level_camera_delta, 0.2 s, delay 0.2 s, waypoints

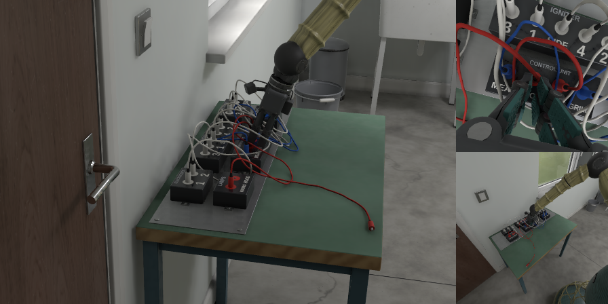R 96 729 1761, -32 95 5, 21 2 98, 11. Camera 802, 1 40 92, 100 -2 0

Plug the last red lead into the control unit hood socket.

R500513501501500499489
